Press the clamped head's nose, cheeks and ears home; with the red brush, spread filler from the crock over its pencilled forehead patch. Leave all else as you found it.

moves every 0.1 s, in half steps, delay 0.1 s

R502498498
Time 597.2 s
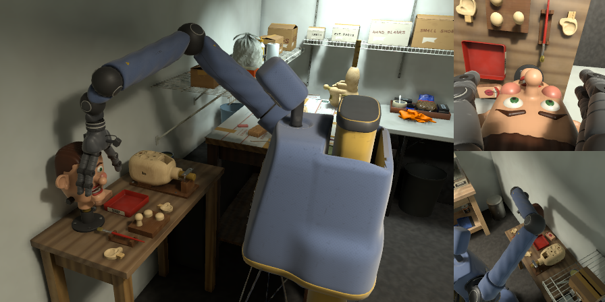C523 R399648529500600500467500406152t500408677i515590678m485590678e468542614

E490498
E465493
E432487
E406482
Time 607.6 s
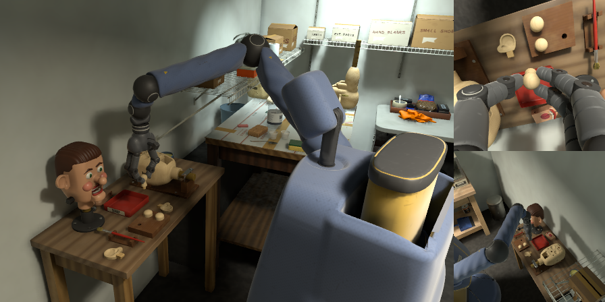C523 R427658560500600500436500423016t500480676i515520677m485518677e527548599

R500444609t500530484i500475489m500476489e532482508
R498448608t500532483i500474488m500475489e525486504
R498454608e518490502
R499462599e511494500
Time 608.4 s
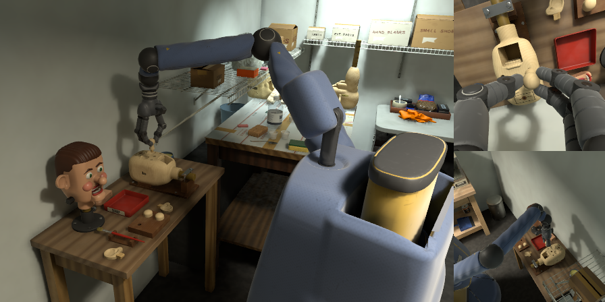C523 R426642604500600500436500423016t500480675i515519677m485518677e538542601

R503506541
R501504521
hold
hold
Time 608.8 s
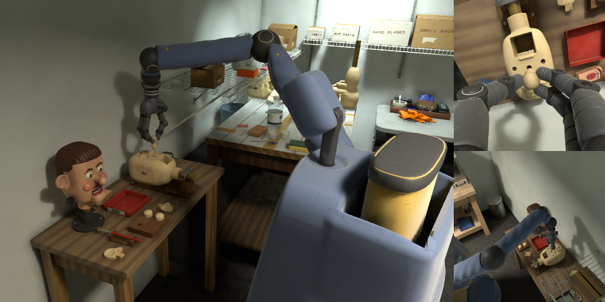C523 R426643612500600500436500423016t500480675i515519677m485518677e537544603

hold
hold
hold
R501518501500500503500
R501536504
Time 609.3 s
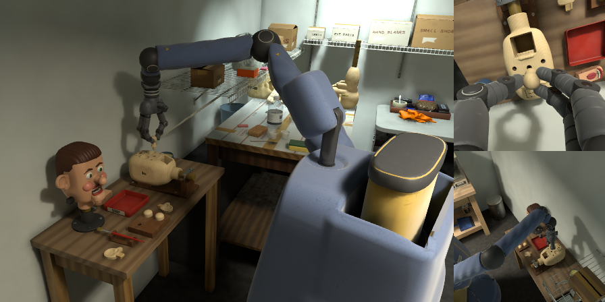C523 R426643612500600500436500423016t500480675i515519677m485518677e537544603

R501540504500500503500
R500530500e501518516
R500520497
R499510496
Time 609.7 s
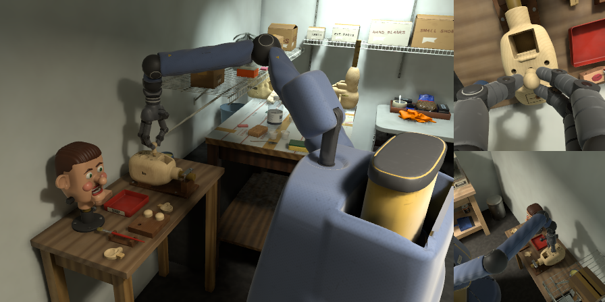C523 R426651614498600500436499423016t500480675i515519677m485518677e539548607

hold
hold
hold
hold
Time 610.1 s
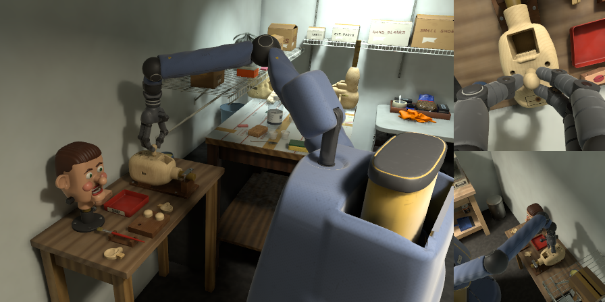C523 R426653613498600500436499423016t500480675i515519677m485518677e538549607

hold
R502502496
R503508497
R501510499
R500508497
